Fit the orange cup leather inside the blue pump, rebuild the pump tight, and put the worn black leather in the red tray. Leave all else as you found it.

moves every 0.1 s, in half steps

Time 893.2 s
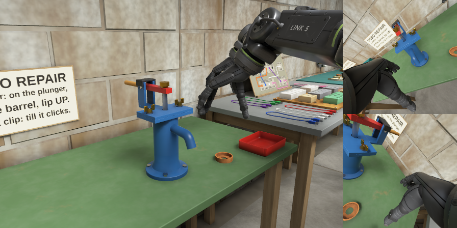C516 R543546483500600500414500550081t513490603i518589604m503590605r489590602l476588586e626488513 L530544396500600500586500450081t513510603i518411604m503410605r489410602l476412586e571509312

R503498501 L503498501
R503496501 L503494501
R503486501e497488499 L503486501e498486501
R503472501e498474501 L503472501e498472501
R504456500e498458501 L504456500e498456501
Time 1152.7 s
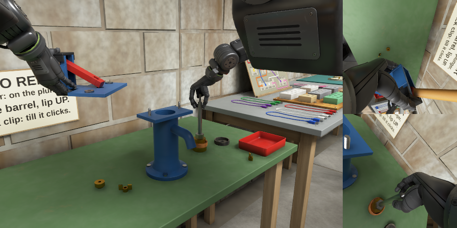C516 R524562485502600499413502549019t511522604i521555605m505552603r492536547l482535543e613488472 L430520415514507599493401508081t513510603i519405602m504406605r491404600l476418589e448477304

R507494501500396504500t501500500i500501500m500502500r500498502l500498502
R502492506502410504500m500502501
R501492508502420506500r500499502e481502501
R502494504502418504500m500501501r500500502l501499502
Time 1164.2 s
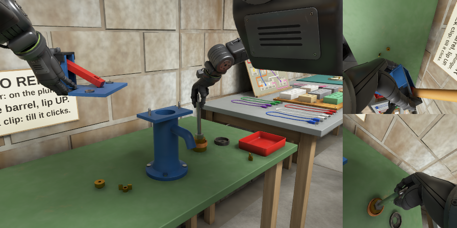C516 R524561486500600500451500587008t510529604i522552606m505546603r492534547l482534544e608492471 L430520415514507599493401508081t513510603i519405602m504406605r491404600l476418589e448477304

R504498498499430498500t500498499i500503499m500503500
R504498498499396498500t502495500i499504500m500507501r500500503l500500501e532462504
R506498498498386501500t503495501m500508502r500499503l501499503
R506496498499388503500t504496501r499500505e493428509
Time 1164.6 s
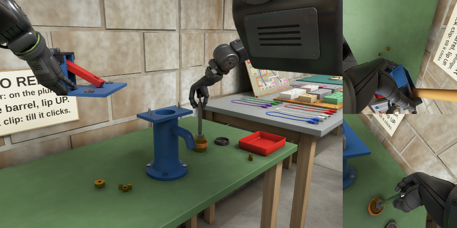C516 R524562485502600499415502553020t511523604i521556605m505554604r492534549l482533545e613487472 L430520415514507599493401508081t513510603i519405602m504406605r491404600l476418589e448477304

R504496500500402504500t502499500i499500500m500502501r499500504l500500504
R503492507502416506500l500500503e470456506
R501492508502426504500t499501500r500500502
R502494504502426504500r500500502l500500501 Lr499522505
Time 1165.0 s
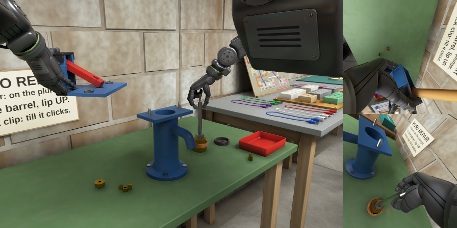C516 R524562486502600500400502503022t513522604i520556605m505556605r492534554l482533549e610479473 L429520415514507599493401508081t513510603i519405602m504406605r491404600l476418589e448477304

R504498498501408502500l500500501
R506498498499384503500
R505498496499366503500r500500501e412556491
R502496495497364503500t500502500i500498500m501498500
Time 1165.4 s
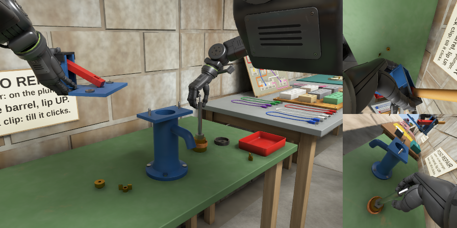C516 R525562487501600501417502444021t512522604i520556605m505556605r492534555l482533550e605491472 L430520415514507599493401509081t513510603i519405602m504406605r490404600l476418589e448477304

R501494493499400503500t500505500i500495500m501495500
hold
R505496496500480500500t500505500i500495500m500495500
Rt500501500i500498500m499500500
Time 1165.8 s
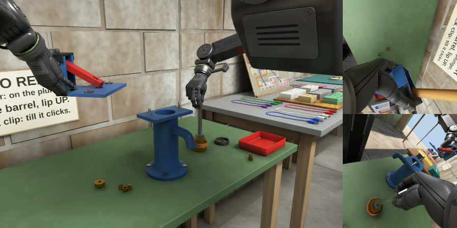C516 R524561486500600500448500415013t512526605i520551605m506551605r492534556l482533550e594493470 L429520415514507599493401509081t513510603i519405602m504406605r490404600l476418589e448477304

R506498500t501506498i499498499m499499499r500500499
Rt502511496i499496498m500497498r500500498l501500498
Rt502513495i499493497m500495497r500500497 Lr500522505
hold
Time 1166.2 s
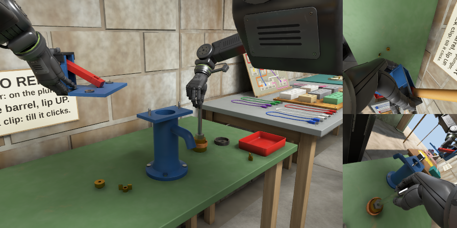C516 R524562486500600500449500414009t513529604i520552605m505548603r492534554l482533548e593493470 L430520415514507599493401509081t513510603i519405602m504406605r490404600l476418589e448477304

Rt501512496i498491497m500496499r500500498l501500498
Rm500498500r500500498
R505498496502524499500r500500498l500500498
R504498498502568499500t502511497i499492498r500500498l500500498e562486509
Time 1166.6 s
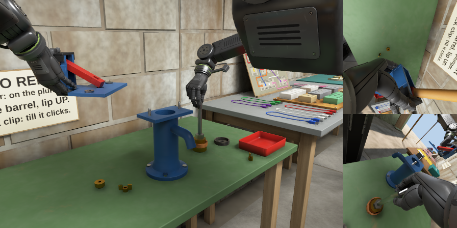C516 R524562486501600500443501418008t512529604i520551605m505546603r492533551l482533546e594493470 L430520415514507599493401508081t513510603i519405602m504406605r491404600l476418589e448477304

R506498498500610500500
R506498500501632502500r500500498l500501498e595456511
R505498496500618504500t504513496i498492497m500498499r500501498
R502496495498582505500t504514495i498491497m500497499
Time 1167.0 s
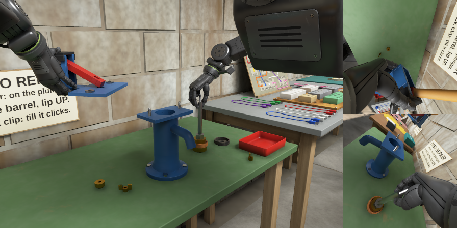C516 R525562486502600501404502474007t511529604i520551605m505546603r492534549l482534544e609487472 L430520415514507599493401508081t513510603i519405602m504406605r491404600l476418589e448477304

R500496496498548505500t505516494i498490496r500501499l500501499
R501498497499530503500m500497498
R504498498500524500500t505510497i499492498m500499500r500501499
R506498498500500500500i498492497l500501499 L506496498500500500500
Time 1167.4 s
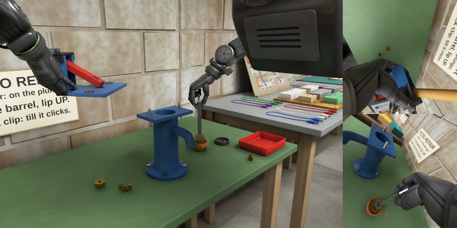C516 R524562486501600500400501493007t511530604i521551605m505546603r492535548l482535543e611482473 L430520415514507599493401509081t513510603i519405602m504406605r491404600l476418589e448477304

hold
Rm500498499r499501499
hold
hold
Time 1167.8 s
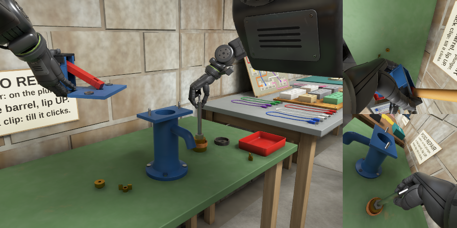C516 R524562486501600500401501488007t511529604i520551605m505546603r491536547l482535542e611483473 L430521415514508599495401509081t513510603i519405602m504406605r491404600l476418589e448477304

hold
hold
Rt505513496i499491497m499498499
Rt506517494i498489496m499496498
R503500497t506518493
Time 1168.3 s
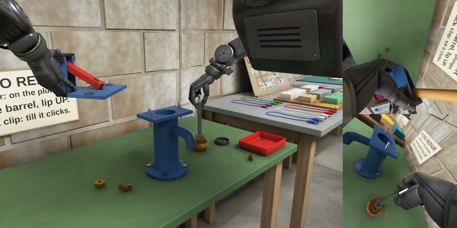C516 R524562486501600500401501488006t511530604i520551605m504545603r491536547l482535542e611483473 L430521415514508599495401509081t513510603i519405602m504406605r491404600l476418589e448477304

R503502497501504502500t506518493i498487496m500495498
R504502498500516500500t506518493m500496498
R504502498500530500500t506520492i497484494m500496498
R504500498500538500500t506523490i496483493m500497498
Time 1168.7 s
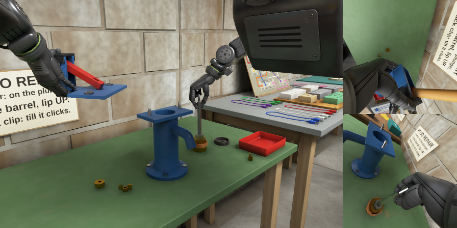C516 R524562486501600500400501499003t511531603i521551606m504542602r491536547l482535542e610481473 L430521415514508599495401509081t513510603i519405602m504406605r491404600l476418589e448477304

R504500498500542500500t507525488i496482492m500496498e484464502
R505502496500542500500i496481492
R504502494500542500500
R504500494500542500500i495481491m500498499e504512500 Le498498505
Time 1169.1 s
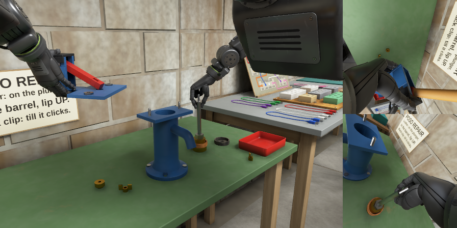C516 R524562486501600500403501523002t510532603i519552606m505540601r491536547l482535542e609476473 L429521415514508599495401509081t513510603i519405602m504406605r491404600l476418589e448478304

R504502498501544502500
R502502499501544502500
R502500499501544502500i502478491m500501501
R504500498500544500500
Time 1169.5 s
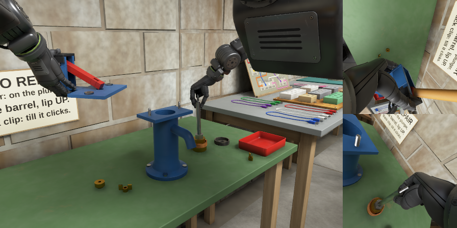C516 R524562486501600500412501547002t513532603i515553606m504540601r491536547l482535542e611481473 L430521415514508599495401509081t513510603i519405602m504406605r491404600l476418589e448478304

R504500500503544501500
R504500498503544501500t504523489i501477490
R504500498501544502500e482520499
R502500499500544500500t503522490i499479491m500497498
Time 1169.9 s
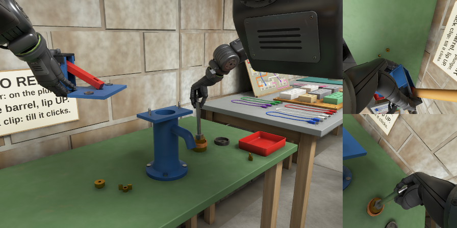C516 R524562486500600500426500568000t510533603i523551605m504541602r491536547l482535542e611485472 L430521415514508599495401509081t513510603i519405602m504406605r491404600l476418589e448478304

R502500499500544500500t505523490i494479491m500495497
R504500498500544500500
R504500498500544500500t509523490
R504500498500542500500 Lr499522505
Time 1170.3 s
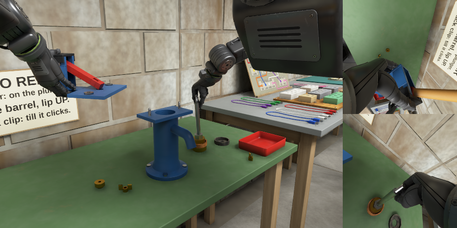C516 R524562486501600500446501584000t513537602i516544603m505540601r491536547l482535542e608488472 L430521415514508599495401509081t513510603i519405602m504406605r491404600l476418589e448477304

R504500498502542499500t504522488i501489495m499495497
R503498497500544500500i501490496e467510498
R503498497500542500500
Rt503518490i500488495
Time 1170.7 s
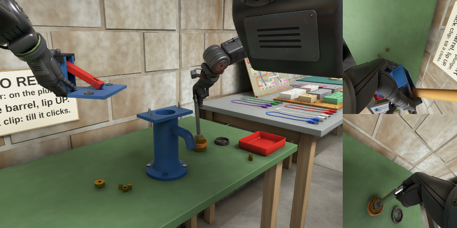C516 R524562486501600499468501595000t513541601i517546604m504539600r491536547l482535542e603490472 L429521415514508599495401509081t513510603i519405602m504406605r490404600l476418589e448477304

Rm501496498
hold
Rr500501500
Rt500509496i500492497m499499501r500501498l500501499 L506496498500500500500
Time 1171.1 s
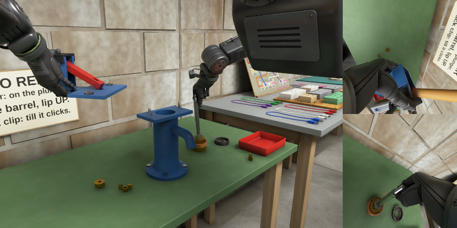C516 R524562486501600499471501596000t515541601i519546605m506539601r491536547l482536542e602490472 L430521415514508599495401509081t513510603i519405602m504406605r490404600l476418589e448477304

Rt499500499i501496499m499503502
Rt498494502i501499501m499506504r500501499l500500499 Lr500522505
Rr500499502l501499502
Rr500499503l501498503
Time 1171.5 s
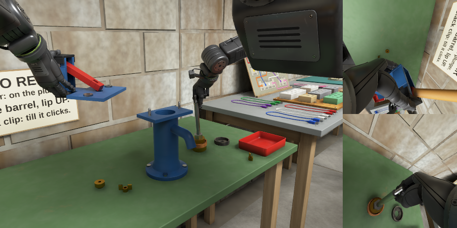C516 R524562486501600500471501596000t513536602i520546606m504543604r491536547l482535542e602490472 L429521415514508599497400509081t513510603i519405602m504406605r491404600l476418589e448477304

Rr500499504l501498503
Rt500501500i499498499m500499500r500499503l500499503
Rt502512495i498493497m500494497
R506498500501502502500t503522489i497489494m500489493r500500499l501500500
